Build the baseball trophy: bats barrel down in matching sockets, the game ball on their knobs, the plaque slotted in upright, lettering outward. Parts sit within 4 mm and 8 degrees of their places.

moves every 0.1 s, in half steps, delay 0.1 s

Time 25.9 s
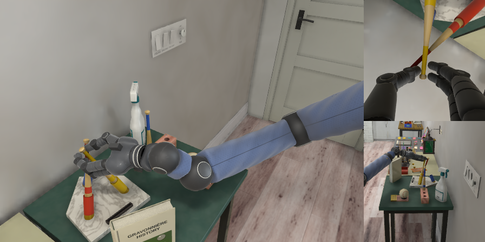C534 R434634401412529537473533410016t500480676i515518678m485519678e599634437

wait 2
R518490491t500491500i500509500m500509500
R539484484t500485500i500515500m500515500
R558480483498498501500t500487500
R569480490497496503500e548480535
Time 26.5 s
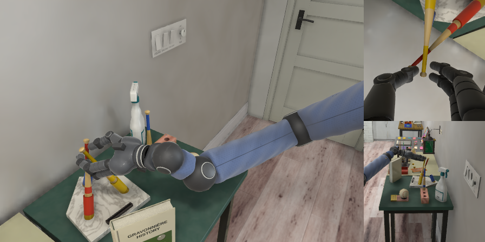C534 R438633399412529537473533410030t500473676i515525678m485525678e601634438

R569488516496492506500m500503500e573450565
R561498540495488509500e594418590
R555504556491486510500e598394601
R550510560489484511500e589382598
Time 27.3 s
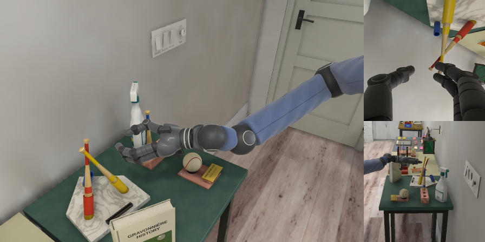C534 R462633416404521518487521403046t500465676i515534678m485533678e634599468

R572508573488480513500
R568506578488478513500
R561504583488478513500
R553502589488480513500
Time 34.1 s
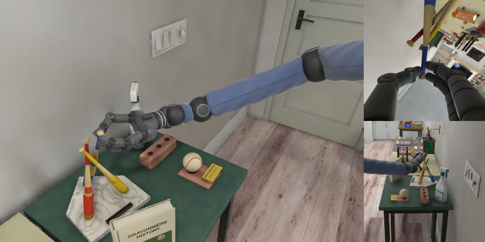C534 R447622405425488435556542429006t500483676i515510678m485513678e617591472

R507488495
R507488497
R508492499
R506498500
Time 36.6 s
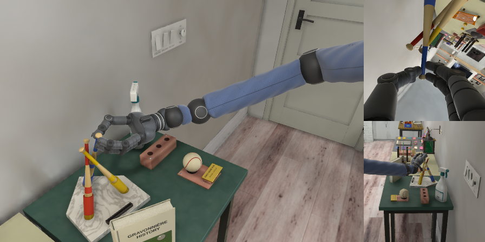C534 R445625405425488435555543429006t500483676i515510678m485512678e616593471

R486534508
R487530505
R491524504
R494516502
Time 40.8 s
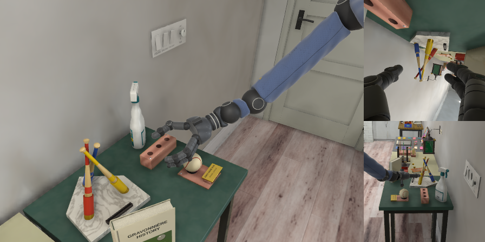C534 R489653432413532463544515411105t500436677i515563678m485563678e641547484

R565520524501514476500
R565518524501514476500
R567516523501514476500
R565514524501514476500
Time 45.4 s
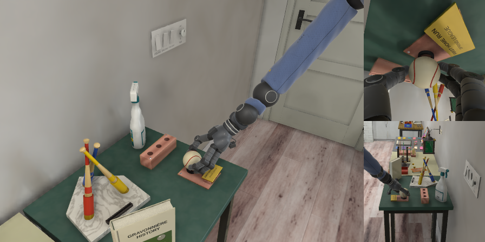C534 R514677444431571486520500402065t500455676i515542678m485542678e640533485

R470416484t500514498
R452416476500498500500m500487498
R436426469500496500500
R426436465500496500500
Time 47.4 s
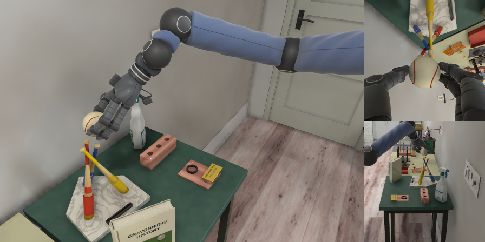C534 R440614410433572479530500405064t500455676i515542678m485542678e593583471

R476516484
R493520492
R501508497
hold
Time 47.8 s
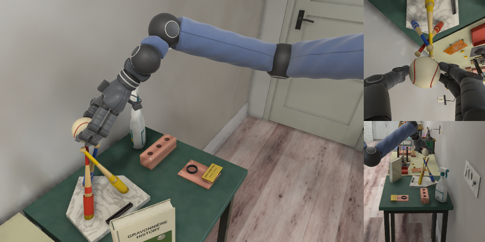C534 R435617407434572479531500405064t500455676i515542678m485542678e586587468

hold
hold
hold
R500504496
R499512496
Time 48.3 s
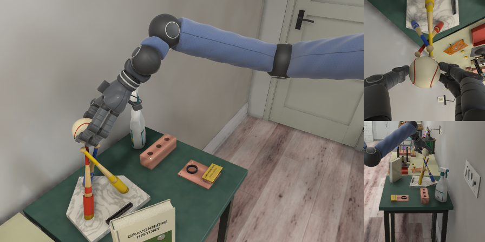C534 R435618407433572479531500405064t500455676i515542678m485542678e586587468

R500514496
R501508497
R501504497
R503502497
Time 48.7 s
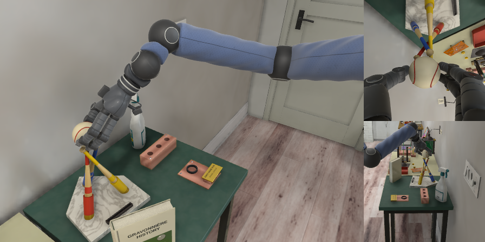C534 R434621407433572479531500405064t500455676i515542678m485542678e587588467

R503500497
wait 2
Rt500507499i500494499m500494499
Rt500499500i500499500m500499500
Rt500498500i500502500m500501500
Rt500497500i500503500m500503500
Rt500497500i500504500m500504500
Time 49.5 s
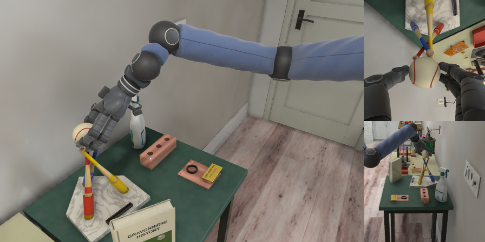C534 R434622407433572479531500405067t500453676i515543678m485543678e587589467

R501498497t500494500i500508500m500508500
Rm500507500
Rt500497500i500504500m500505500
Rm500501500
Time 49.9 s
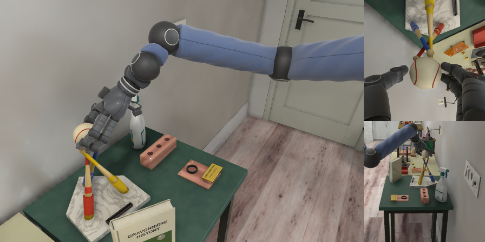C534 R434622407433572479531500405079t500448676i515550678m485550678e587589467

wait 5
R503496497
hold
R503496497
hold
hold
R513486501t500496500i500504500m500504500
R524472506t500487500i500512500m500512500
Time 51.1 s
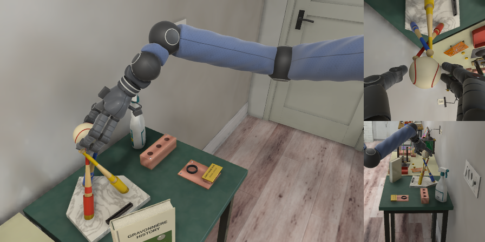C534 R434622407433572479531500405081t500448676i515551678m485551678e587589467

R539456510t500480500i500520500m500520500
R550446512t500482500i500518499m500518499
R555440515i500511499
R553442515
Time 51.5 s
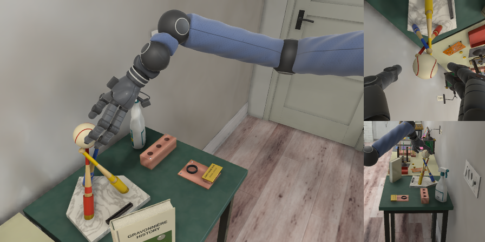C534 R442614409433571479530500405115t500430677i515568679m485568679e593583471

R542454509i500502500m500502500
R528468506
R513482501
hold
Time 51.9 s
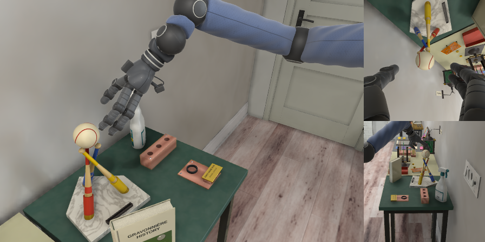C534 R451604412433571479530500405124t500426677i515573678m485573678e600575476

hold
hold
R504496499
hold
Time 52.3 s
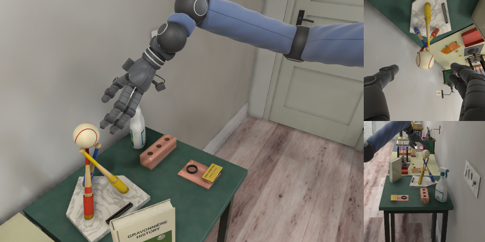C534 R451604412433572479530500405124t500426677i515573678m485573678e600575476

R504496499 B500500501
R504496500
R504496500 B500500502
R505496502
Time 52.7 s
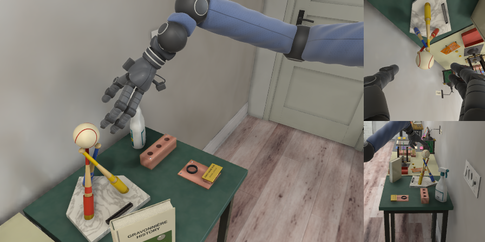C534 R452604412433572479531500405124t500426677i515573678m485573678e601574476

R505498502 B500500502
R506496504 B500500503
R508496503500502500500 B500500503
R509496505 B500500503
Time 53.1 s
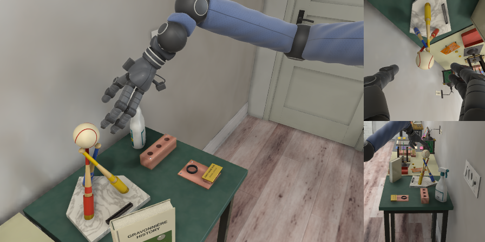C534 R452604412434572478531500405124t500426677i515573678m485573678e601574477

R509496507 B500500504
R509496507500502500500 B500500505
R510498509 B500500505
R508496510501502502500 B500500504
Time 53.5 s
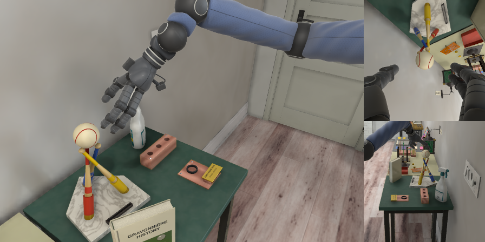C534 R452604412434572478531500405124t500426677i515573678m485573678e601572477

R511496511501502502500 B500500505
R513496512500502500500 B500500506
R513498512500502500500 B500500506
R512496515500504500500 B500500506
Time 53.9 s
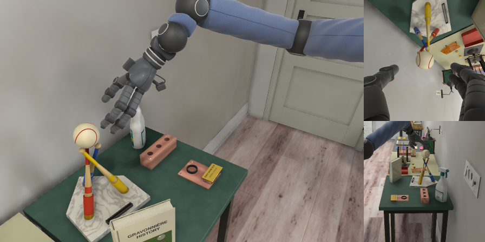C534 R452604412433571478531500405124t500426677i515573678m485573678e602570478

R514496514 B500500507
R515496516500502500500 B500500507
R515496516500502500500 B500500507
R516496517500504500500 B500500508
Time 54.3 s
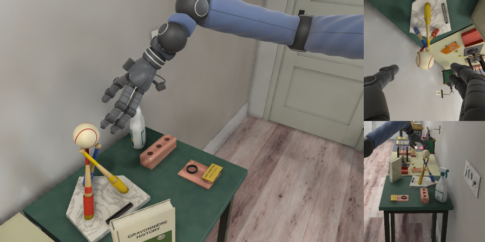C534 R452604412433571478531500405124t500426677i515573678m485573678e602566479

R517498517 B500500508
R517498517500504500500 B500500508
R518496519 B500500509
R520496522500504500500 B500500509
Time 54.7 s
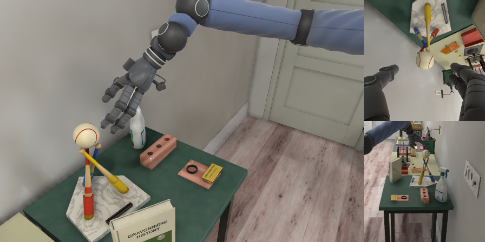C534 R452604412433571479531500405124t500426677i515573678m485573678e603562480

R517494521 B500500509
R517496521502504499500 B500500509
R520498522500504500500 B500500510
R522498523500504500500 B500500510
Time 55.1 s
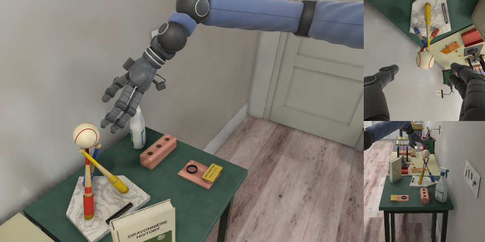C534 R452604413434572479531500405124t500426677i515573678m485573678e603555481

R522496522501504502500 B500500510
R520496524501504502500 B500500511
R521496526500504500500 B500500511
R521496526500504500500 B500500511
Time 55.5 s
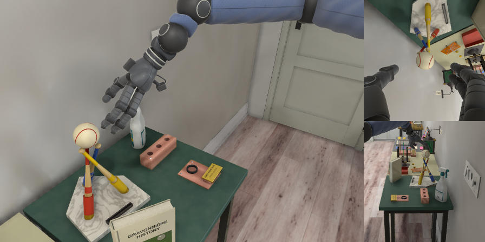C534 R452604413433571479531501405124t500426677i515573678m485573678e605543483

R520496524500504500500 B500500511
R523496525500504500500 B500500511
R524496527500504500500 B500500512
R524494527500504500500e521402494 B500500512
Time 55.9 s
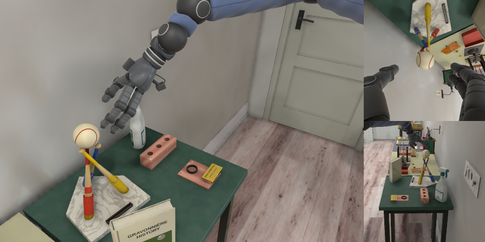C534 R452604413433572479530500405124t500426677i515573678m485573678e604526483

R523498525500504500500 B500500512
R524496527500504500500 B500500512
R523494530500506500500 B500500512
R524496529500506500500e520438492 B500500512
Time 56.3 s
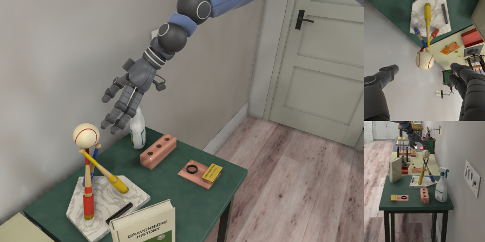C534 R452604412434572479531500405124t500426677i515573678m485573678e601508480

R524498529501504502500e520440490 B500500513
R525498531501504502500 B500500513
R527498530500506500500 B500500513
R527494530 B500500513
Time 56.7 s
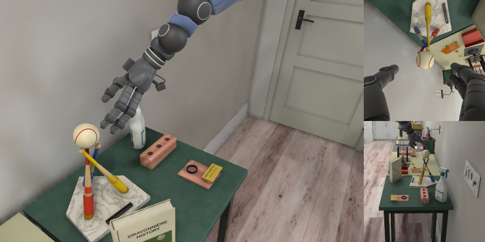C534 R452604413433571479531501405124t500426677i515573678m485573678e598495476

R525494531500504500500 B500500513
R525496531500506500500 B500500513
R525498531500506500500 B500500513
R525496531500506500500 B500500513
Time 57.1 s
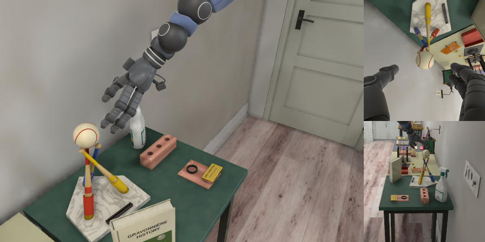C534 R452604412433572479531500405124t500426677i515573678m485573678e595487472

R525498531500506500500 B500500513
R526496533 B500500513
R528496532500504500500 B500500513
R527496530500506500500 B500500513
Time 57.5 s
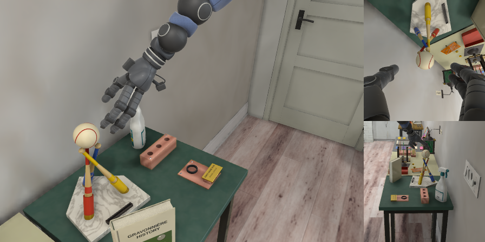C534 R452604413433572479531500405124t500426677i515573678m485573678e592480469

R527498530500506500500 B500500513
R525498531500506500500 B500500513
R525496531500506500500 B500500513
R527496530 B500500513
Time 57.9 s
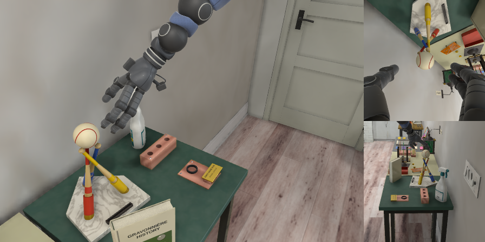C534 R452604413433571479530500405124t500426677i515573678m485573678e590475466

R526496533501504502500e516478491 B500500513
R526498533501506502500 B500500513
R525498531500506500500 B500500513
R525496531500506500500 B500500513
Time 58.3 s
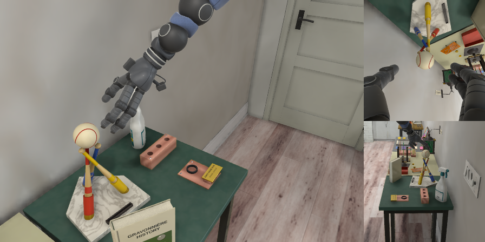C534 R452604413433571479531500405124t500426677i515573678m485573678e587470462

R524496529502506499500 B500500512
R525496531502506499500 B500500512
R524496529500504500500 B500500512
R524496529500504500500 B500500512
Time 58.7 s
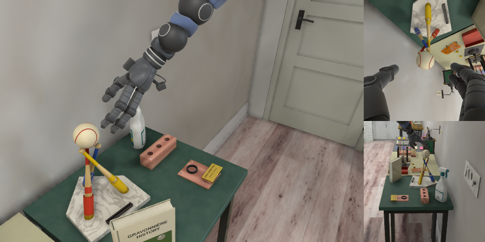C534 R452604413433572479530501405124t500426677i515573678m485573678e585466458

R524496529500504500500 B500500512
R524496527500504500500 B500500512
R524498527500506500500 B500500512
R524498527500506500500 B500500511
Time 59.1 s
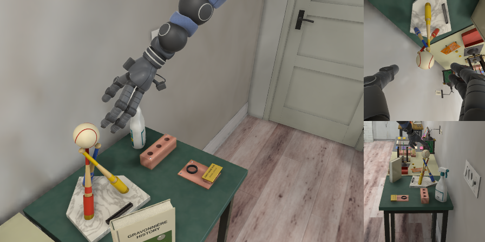C534 R452604413433572479531500405124t500426677i515573678m485573678e583463455

R524496527500504500500 B500500511
R523496525500504500500 B500500511
R523498525500504500500 B500500511
R521496526501504502500 B500500511
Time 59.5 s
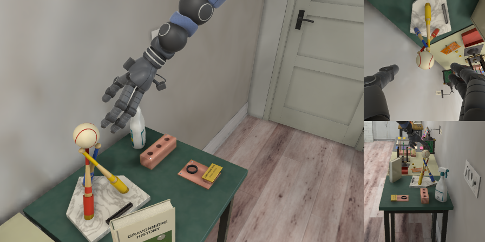C534 R452604413434572479530500405124t500426677i515573678m485573678e581460453

R521496526501504502500 B500500510
R522496523500504500500 B500500510
R520498522500504500500 B500500510
R520498522500504500500 B500500509
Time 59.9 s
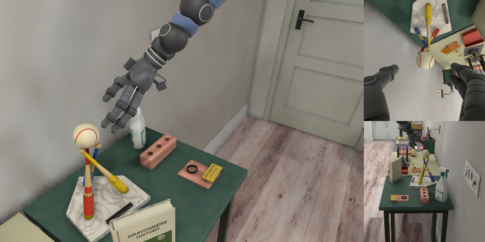C534 R452604413433571479531500405124t500426677i515573678m485573678e580458450

R520496522500504500500 B500500509
R519496520500504500500 B500500509
R516498519502504499500 B500500509
R516496519 B500500508
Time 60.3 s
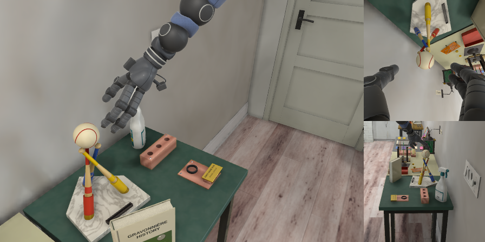C534 R452604413433571479530500405124t500426677i515573678m485573678e579457448

R516496519500504500500e504496499 B500500508
R516496517 B500500508
R515498516500502500500 B500500507
R515498516500502500500 B500500507
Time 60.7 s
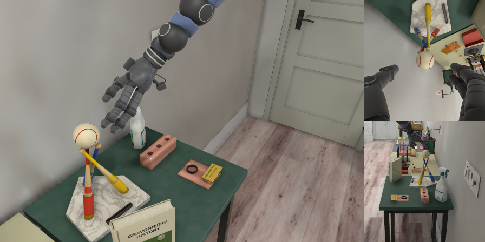C534 R452604413433571479530500405124t500426677i515573678m485573678e577455446

R515498516500504500500 B500500507
R514496514 B500500506
R514496514500502500500 B500500506
R511498513500502500500 B500500506
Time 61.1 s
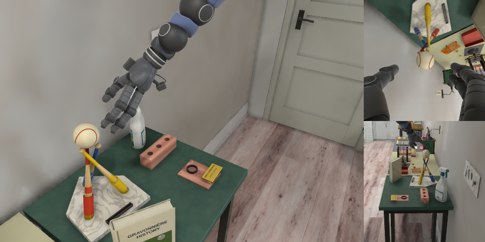C534 R452604413433571479530500405124t500426677i515573678m485573678e576454444

R511498511 B500500505
R511496511500502500500 B500500504
R511496511 B500500504
R510498509500502500500 B500500504
